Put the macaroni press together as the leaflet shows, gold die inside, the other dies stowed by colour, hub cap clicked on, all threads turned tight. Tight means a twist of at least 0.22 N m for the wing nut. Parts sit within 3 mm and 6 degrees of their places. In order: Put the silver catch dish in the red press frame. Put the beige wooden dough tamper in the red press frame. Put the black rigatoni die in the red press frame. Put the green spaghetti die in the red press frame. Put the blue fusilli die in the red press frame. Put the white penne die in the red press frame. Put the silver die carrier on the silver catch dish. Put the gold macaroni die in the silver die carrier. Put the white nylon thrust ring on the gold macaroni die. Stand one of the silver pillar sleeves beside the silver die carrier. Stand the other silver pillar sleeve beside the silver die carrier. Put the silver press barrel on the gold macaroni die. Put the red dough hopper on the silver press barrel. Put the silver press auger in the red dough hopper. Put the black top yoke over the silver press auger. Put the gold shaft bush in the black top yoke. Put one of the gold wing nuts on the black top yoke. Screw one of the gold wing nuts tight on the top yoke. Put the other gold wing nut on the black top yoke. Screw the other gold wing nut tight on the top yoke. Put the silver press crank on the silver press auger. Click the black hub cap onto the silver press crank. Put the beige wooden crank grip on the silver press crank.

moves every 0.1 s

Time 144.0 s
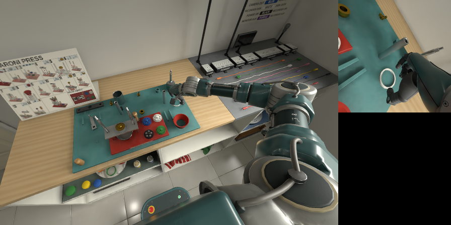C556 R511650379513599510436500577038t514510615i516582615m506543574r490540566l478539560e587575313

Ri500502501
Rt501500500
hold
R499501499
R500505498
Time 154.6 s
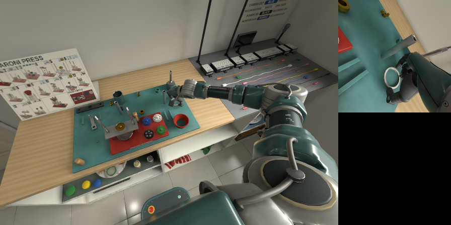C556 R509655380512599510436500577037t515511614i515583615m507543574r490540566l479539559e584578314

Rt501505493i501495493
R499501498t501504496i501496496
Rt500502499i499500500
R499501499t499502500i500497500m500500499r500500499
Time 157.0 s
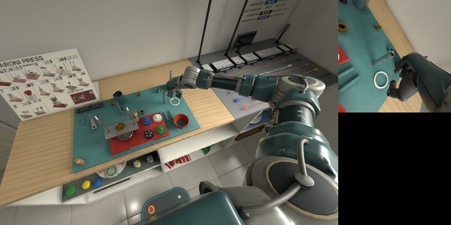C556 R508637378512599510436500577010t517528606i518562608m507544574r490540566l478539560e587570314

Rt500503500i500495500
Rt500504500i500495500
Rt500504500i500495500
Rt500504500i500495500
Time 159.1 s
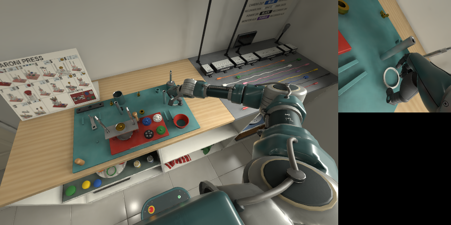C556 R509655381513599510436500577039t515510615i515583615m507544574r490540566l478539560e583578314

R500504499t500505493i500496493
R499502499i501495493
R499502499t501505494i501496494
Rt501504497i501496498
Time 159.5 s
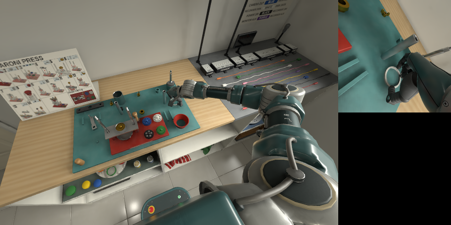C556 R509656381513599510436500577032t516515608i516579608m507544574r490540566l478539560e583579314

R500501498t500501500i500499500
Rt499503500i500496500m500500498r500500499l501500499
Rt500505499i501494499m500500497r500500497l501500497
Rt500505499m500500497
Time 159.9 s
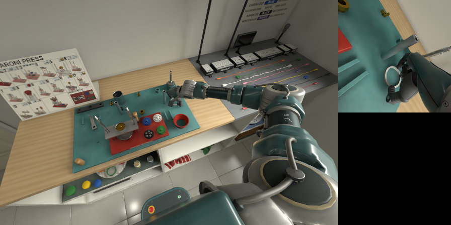C556 R509656381512599510436500577032t516515608i516579608m507544572r490540564l479539558e583579314

Rm500500497r500500497l501500497
Rm500500497r500500497l501501497
Rm500500497
Rm500500497r500500497l500500498
Rm500500497l500500498
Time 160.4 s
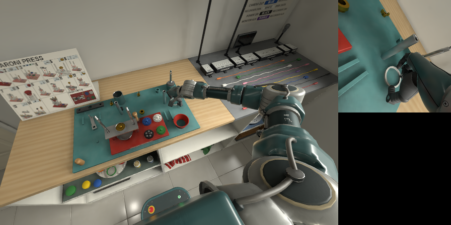C556 R509656381512599510437500577032t516515608i516579608m507544568r490540560l479540554e583579314

R500499498m500500497r500501497l500500498
R500491498
R499479499m500500497l500501498
R499464499t501504498i501496498m500501498r500501499l500501499e507483501
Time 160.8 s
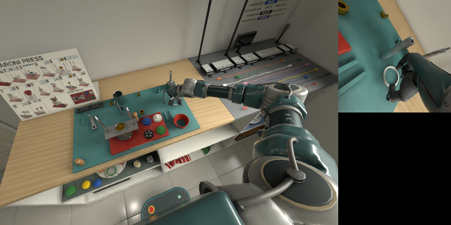C556 R509652380513599510436500577025t516519607i517574607m507544564r490541558l479540552e584577314

R499452499t501505498i501496499m500501498l500501499e509477501
R499453498t501501500i500497501m499499511r500499509l500499508
R499473498t501501500i500496501
R499492499t500501501i500496501
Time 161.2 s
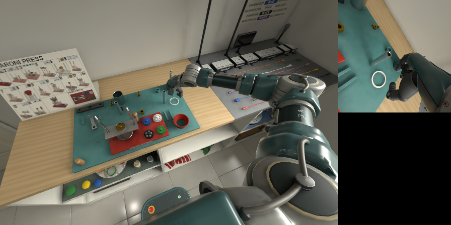C556 R508636380512599510436500577019t517522606i517570607m506543572r490540564l478539558e587570314

Rt500504500i500495500
Rt500504500i500495500
R500499498t501504500i501495500
Ri501495500
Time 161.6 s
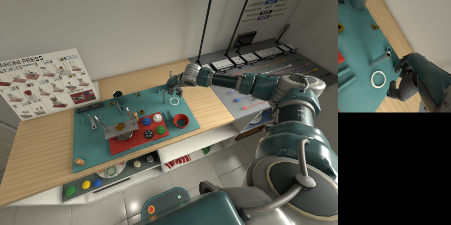C556 R508636380512599510436500577012t517527607i518564608m506543574r490540566l478539560e587570314

Rt500503500i500495500
Rt500503500i500495500
Rt500504500i501495500
Rt500504500i501495500
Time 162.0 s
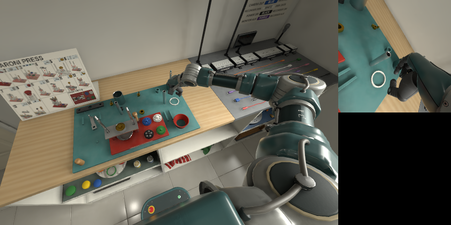C556 R509636380512599510436500577005t518531607i518559608m506543574r490540566l478539560e587570314

Ri500497500
R499504499500502500500t500495500i499510500
R498510499500504500500t499488499i498517499
R498519500500507500500t498485501i498518499
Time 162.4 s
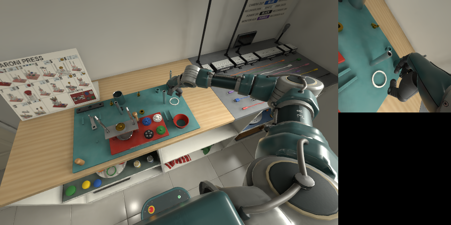C556 R508638380513599509438500579012t517527607i518566608m506543574r490540566l478539560e586571315

R498528501500510500500t497486507i497518508
R498530500500510500500t497489507i498512508
R499524500501507500500
R499513499501504500500t500495502
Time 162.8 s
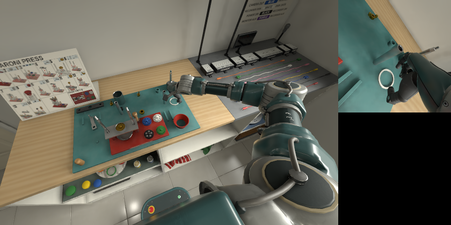C556 R508649381514599508449500586036t514512613i515583615m506543574r490540566l478539560e583577315

hold
R499500498t501499501
hold
R500500499
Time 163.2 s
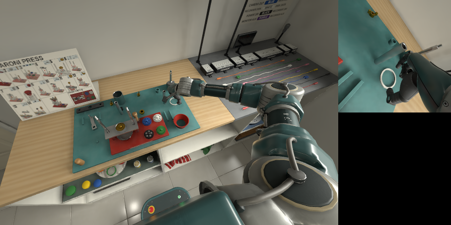C556 R508651381514599508450500587039t515510615i515584615m506543574r490540566l478539560e582578315

R500502499
R500507498
R499509498
R499508499
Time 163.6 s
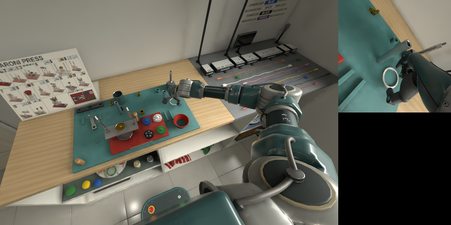C556 R508654381514599508450500587039t515510615i515584615m506543574r490540566l478539560e582579315

R500506499
R500505499t500501499i500500499
R500504499t501505493i501495493
Rt501505493i501495493
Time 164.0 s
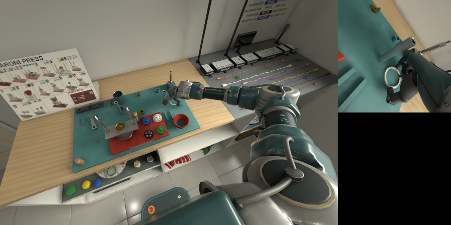C556 R508656381514599508450500587034t516513611i516580611m506543574r490540566l478539560e581580315

R499501499t501505494i501496494
R499501499t500504497i500496498
Rt500502500i500497500
R499500498t499504500i500494500m501500497r500500498l501500498
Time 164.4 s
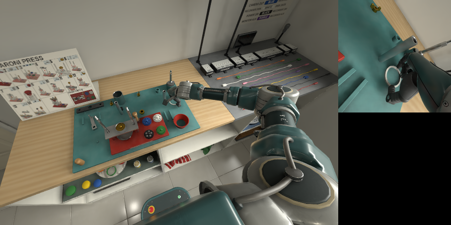C556 R508656381514599508450500587032t516515608i515580609m506543574r490540566l478539559e581581315

Ri501493500r500500497
R500501498t500505499i501493499m500500497l501500497
Ri501494499m500500497r500500497
Rm500500497r500500497l500500498
Rm500500497r500500497l500500498
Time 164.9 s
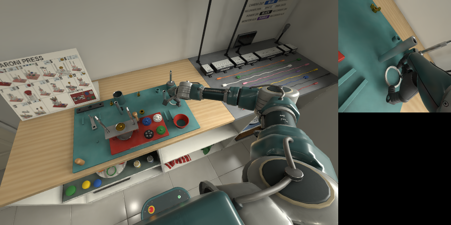C556 R508656381514599508451500587032t515515608i515580609m506543569r491540562l479539556e581581315

hold
Rm500500497r500500497l500501498
R500496499
R500488498m500500497r500501497l500501498
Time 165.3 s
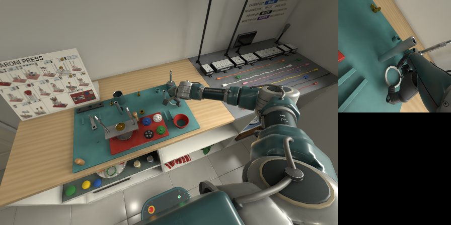C556 R508655381514599508450500587032t515515608i516580609m506543566r491540558l479540553e581581315

R499474499e504486503
R499460499
R499450499m500501498r499501499l500501499
R499445498
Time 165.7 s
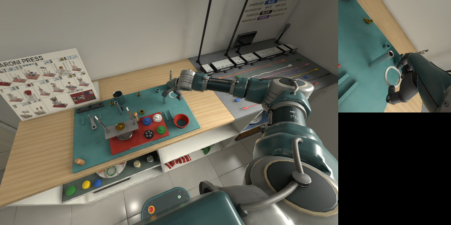C556 R508638381514599508450500587032t515515608i516580609m506544563r490541557l478541552e584574315

R495444498
R490445497499499499500m500501500r500502499l500500499
R482447495499498499500e493483509
R474451492500497500500e488482512
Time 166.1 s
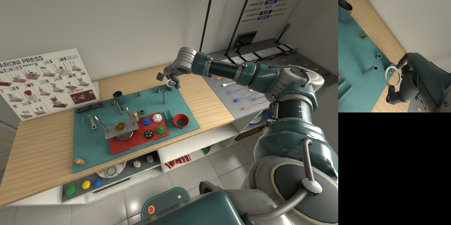C556 R503615379514599508448500586033t515515608i516580609m506545563r490543556l478542551e584566317

R465458490500497500500
R458467488
R451476487500498500500
R448485486500498500500
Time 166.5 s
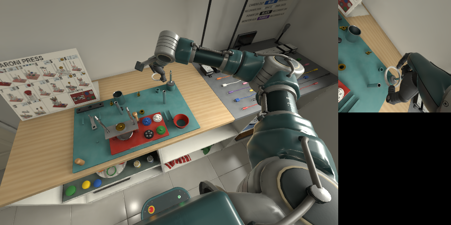C556 R484603375513599508445500584033t515515608i516580609m506545563r490543556l478542551e573562325

R447492485500498499500
R446496483500498500500e456500515
R447499480500498500500e457499512
R449499477501497500500e457500509
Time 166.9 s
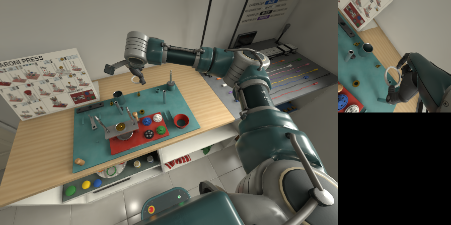C556 R462601368513599508443501582033t515515608i516580609m506545563r490543556l478542551e554562332

R452499471e459502506
R457500464500498500500e461500504
R467500456500498500500
R478500450500497500500
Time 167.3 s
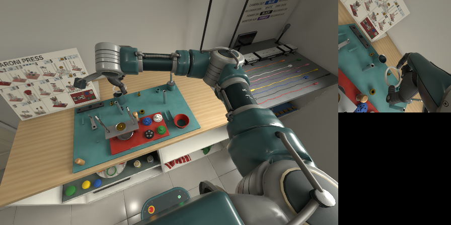C556 R446601353513599509440501580033t515515608i516580609m506545563r490543556l478542551e538562334

R490503446
R498508445500498500500
R502519449500497500500e493511498
R503531457
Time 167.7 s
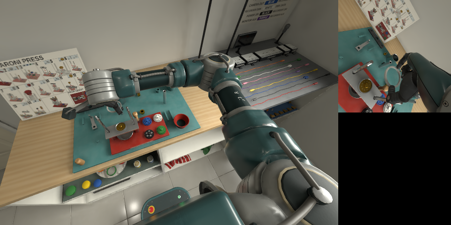C556 R444607332512599510438500578033t515515608i516580609m506545563r490543556l478542551e533566334

R502541469499498500500
R501546480
R501539490
R500528495
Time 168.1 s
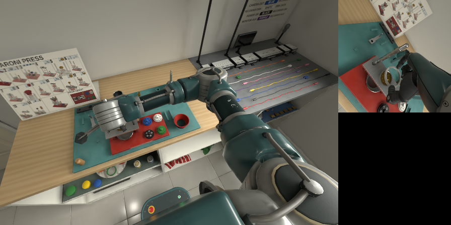C556 R445623325512599509437501577033t515515608i516580609m506545563r490543556l478542551e532576331

R499515498
R499506498
Re500496501
R500500499
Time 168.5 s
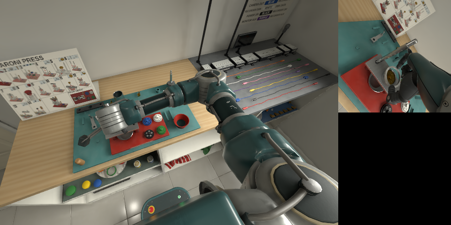C556 R445627324512599509437501577033t515515608i516580609m506545563r490543556l478542551e532578331

hold
hold
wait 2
R500502499
R500504499
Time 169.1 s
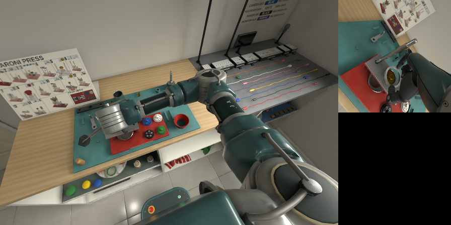C556 R445627324512599509437501577033t515515608i516580609m506545563r490543556l478542551e533578331

R500505499
R499505499
R499505499
R500505498
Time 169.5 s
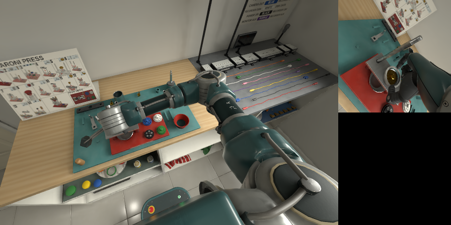C556 R445630325512599509437501577033t515515608i516580609m506545563r490543556l478542551e533579331

R500505498
R500505498
R499505499
R499505499
